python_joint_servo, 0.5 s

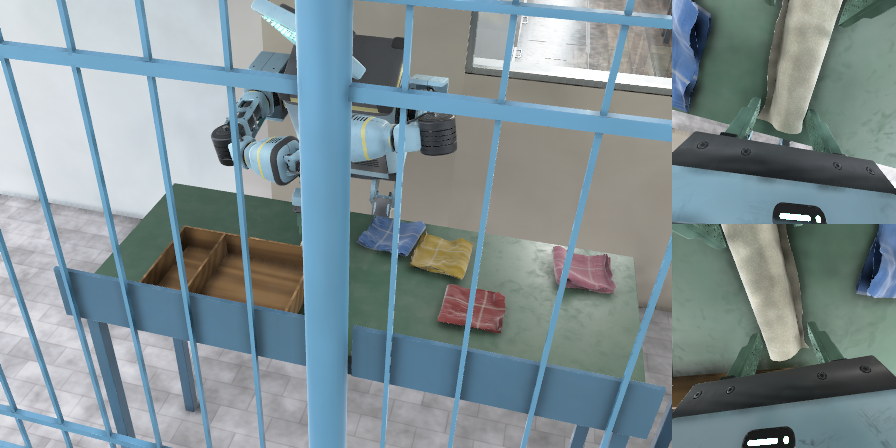R joints 117 2 -79 76 84 -100 -114, 522 42 51, -4 -1 -100, -12 99 0, 64. L joints 138 19 -102 117 95 -79 103, 408 29 52, 10 1 -100, 11 -99 0, 64. Torso joints 344. Base. Camera 2002 533 1170, -79 -23 -58, -28 96 0
right.servo_j([2.034, 0.043, -1.375, 1.322, 1.472, -1.752, -1.997])
right.gripper.move(0.064)
left.servo_j([2.401, 0.323, -1.775, 2.045, 1.663, -1.370, 1.806])
left.gripper.move(0.064)
torso.move(0.344)
base.move(0.000, 0.000, 0.000)

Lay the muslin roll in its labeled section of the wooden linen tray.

right.servo_j([2.027, 0.062, -1.376, 1.340, 1.469, -1.750, -1.999])
right.gripper.move(0.066)
left.servo_j([2.392, 0.303, -1.778, 2.032, 1.655, -1.367, 1.814])
left.gripper.move(0.067)
